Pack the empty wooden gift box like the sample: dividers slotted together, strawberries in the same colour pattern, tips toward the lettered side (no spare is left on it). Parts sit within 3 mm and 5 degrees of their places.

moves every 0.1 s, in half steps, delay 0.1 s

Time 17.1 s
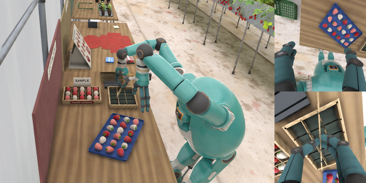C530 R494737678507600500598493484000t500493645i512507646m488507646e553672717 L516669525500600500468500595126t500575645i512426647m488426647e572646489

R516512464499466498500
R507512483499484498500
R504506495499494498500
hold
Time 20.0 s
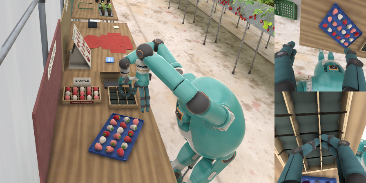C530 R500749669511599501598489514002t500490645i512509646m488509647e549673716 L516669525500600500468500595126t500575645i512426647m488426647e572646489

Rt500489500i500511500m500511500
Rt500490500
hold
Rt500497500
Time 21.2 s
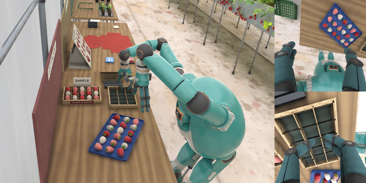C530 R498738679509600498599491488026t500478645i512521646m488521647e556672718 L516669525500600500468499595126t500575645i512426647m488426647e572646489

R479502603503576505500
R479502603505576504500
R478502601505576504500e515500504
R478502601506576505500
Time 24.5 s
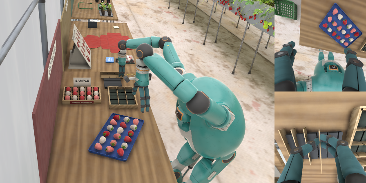C530 R489738723500600499516499401000t500491645i512506646m488506646e562669719 L516669525500600500468500595126t500575645i512426647m488426647e572646489

R546496402492502499500
R548502398492502499500
R547504399492502499500
R543504409492502499500
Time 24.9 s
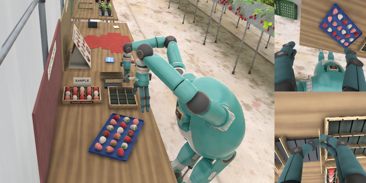C530 R499738702500600493514494401000t500491645i512506646m488506646e571667720 L516669525500600500468500595126t500575645i512426647m488426647e572646489

R530508435493502500500
R516514464
R507512485
hold
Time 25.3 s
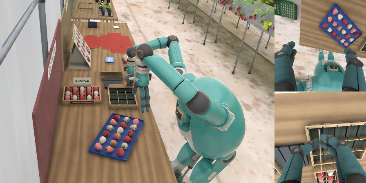C530 R505740690500600490513490401000t500491645i512506646m488506646e574666720 L516669525500600500468500595126t500575645i512426647m488426647e572646489

R500500500
hold
R500500500
R500504490503500500500e494506502
R502510482507500500500e490506502
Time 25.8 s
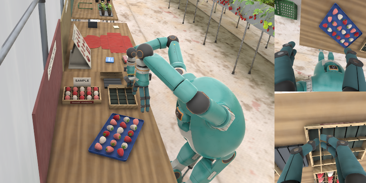C530 R505740689500600490513490401000t500491645i512506646m488506646e574666720 L516669525500600500468500595126t500575645i512426647m488426647e572646489

R501512484507500500500
R500510490506498501500
R499510496
R500510500
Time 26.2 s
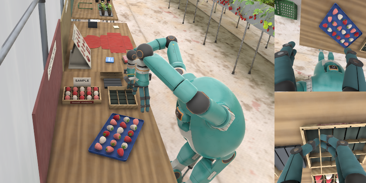C530 R505742686500600495514495401000t500491645i512506646m488506646e572667720 L516669525500600500468500595126t500575645i512426647m488426647e572646489

hold
hold
hold
R500492500
R501484502
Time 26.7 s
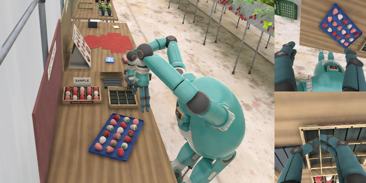C530 R506743686500600495514495401000t500491645i512506646m488506646e571667720 L516669525500600500468500595126t500575645i512426647m488426647e572646489

R500486507500502497500
R499494513502502496500
hold
hold
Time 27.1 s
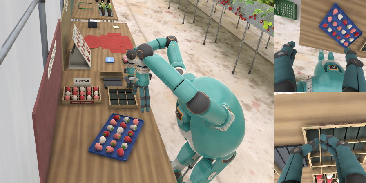C530 R506741688501600495513495401000t500491645i512506646m488506646e572667720 L516669525500600500468500595126t500575645i512426647m488426647e572646489

hold
R500502493
R501506487501498502500
R500508490
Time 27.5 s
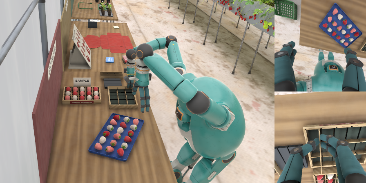C530 R506741688502600496513495401000t500491645i512506646m488506646e571667720 L516669525500600500468500595126t500575645i512426647m488426647e572646489

R500508497
R502508499498500501500
R500508500
hold
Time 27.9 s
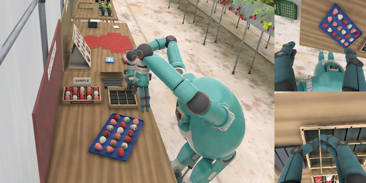C530 R506743686501600496514496401000t500491645i512506646m488506646e571667720 L516669525500600500468500595126t500575645i512426647m488426647e572646489

hold
hold
R500510500
R502522499
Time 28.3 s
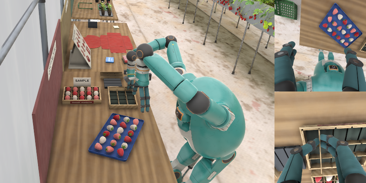C530 R506744687500600496514496401000t500491645i512506646m488506646e571667720 L516669525500600500468500595126t500575645i512426647m488426647e572646489

R500526500
R501522502
R500512500
R500504500
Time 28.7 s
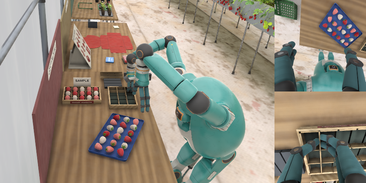C530 R506749687501600496514496401000t500491645i512506646m488506646e570667720 L516669525500600500468500595126t500575645i512426647m488426647e572646489

hold
R500500500
Rt500511495i500492497m500491497
Rt500504498i500497499m500497499
Rt500499500i500501500m500501500
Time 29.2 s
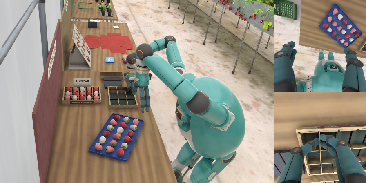C530 R506749686500600496514496401000t500491645i512506646m488506647e569667720 L516669525500600500468500595126t500575645i512426647m488426647e572646489

Rt500498500i500502500m500502500
Rt500497500i500503500m500503500
Rt500496500i500504500m500504500
Rt500489500i500512500m500512500
Rt500491500
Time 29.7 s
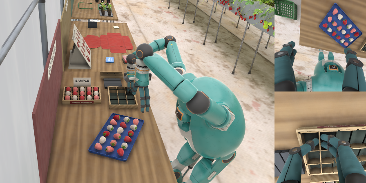C530 R506749686500600496514496401006t500487645i512510647m488509647e570667720 L516669525500600500468500595126t500575645i512426647m488426647e572646489

Rm500509500
Ri500504500
R500496500
R500480500
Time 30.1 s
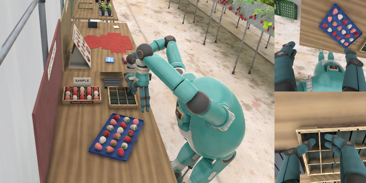C530 R506749686500600496514496401025t500478645i512520647m488520647e570667720 L516669525500600500468500595126t500575645i512426647m488426647e572646489

R500464503
R493456515
R487456531502500499500
R476470560e504506502
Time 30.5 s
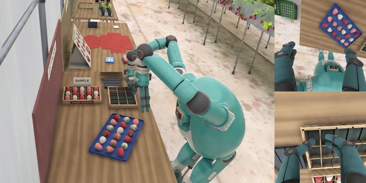C530 R505742688500600496514496401026t500478645i512521647m488521647e572666720 L516669525500600500468500595126t500575645i512426647m488426647e572646489

R464486588503498500500e497508502
R460496604503498500500e487508502
R459502609
R459504609504500499500
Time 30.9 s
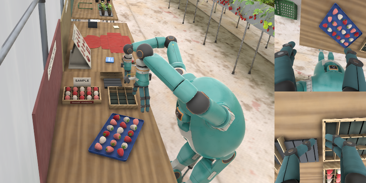C530 R498738705500600497515497401026t500478645i512521647m488521647e571667720 L516669525500600500468499595126t500575645i512426647m488426647e572646489

R459504609506498501500
R459504605
R463504594
R476514563504500499500
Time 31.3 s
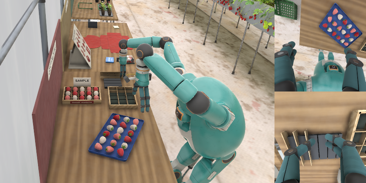C530 R489738729500600498516498401026t500478645i512521647m488521647e562670720 L516669525500600500468500595126t500575645i512426647m488426647e572646489

R487522531
R495516511
R500504503501500502500
R500500500
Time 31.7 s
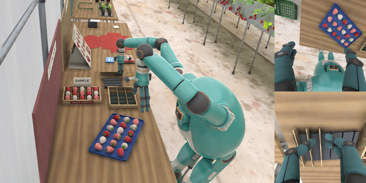C530 R486742738501600500516500401026t500478645i512521647m488521647e557672719 L516669525500600500468500595126t500575645i512426647m488426647e572646489

hold
R500504500t500503501i500496500m500495500
R500516500t500504501i500495500m500494500
R499530498t500505500i500495500m500494500
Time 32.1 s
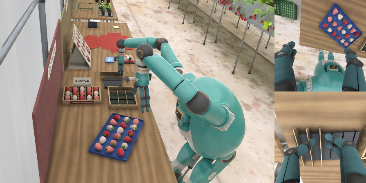C530 R486742738500600500516500401025t500479645i512520647m488520647e557672719 L516669525500600500468500595126t500575645i512426647m488426647e572646489

R499532498t500506500i500495500m500494500
R500526500t500506500i500495500m500494500
R500514500t500505500i500495500m500494500
Rt500506500i500495500m500494500
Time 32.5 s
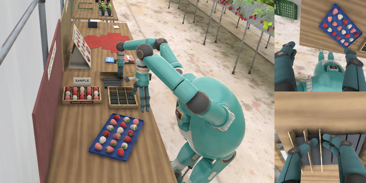C530 R485748738500600500516500401011t500486646i512514647m488513647e556672719 L516669525500600500468500595126t500575645i512426647m488426647e572646489

Rt500506500i500495500m500494500
R500500500t500506500i500495500m500495500
Rt500500499i500495500m500499499
Rt500506497i500496498m500494497
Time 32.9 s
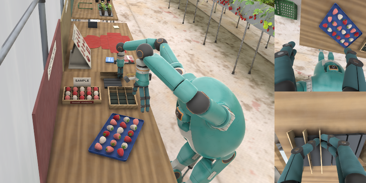C530 R485749738500600500516500401000t500491646i512509647m488508648e555672719 L516669525500600500468500595126t500575645i512426647m488426647e572646489

Rt500513494i500492496m500489495
R500498500t500518491i500490494m500486494
R500482500
R499466498i500489495
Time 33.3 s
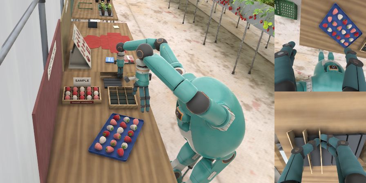C530 R485748738500600500516500401000t500492645i512507646m488507647e555672719 L516669525500600500468500595126t500575645i512426647m488426647e572646489

R503454490m500486493
R508454477
R518466449497500500500
R527482420496502501500e542492507
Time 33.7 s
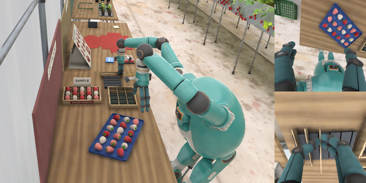C530 R486740735500600500516500401000t500493645i512508646m488507647e559670719 L516669525500600500468500595126t500575645i512426647m488426647e572646489

R534494405494502499500
R538500398494502499500
R539502395494502499500
R536502394493502500500
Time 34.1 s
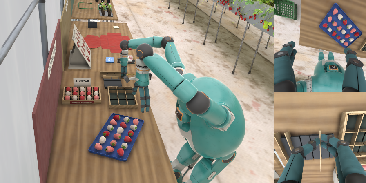C530 R493737716500600497515497401000t500493645i512508646m488507647e567668720 L516669525500600500468500595126t500575645i512426647m488426647e572646489

R536502394492500499500
R537502396492500499500e510502503
R535502400493502500500e504504502
R530504411494502499500e498502501
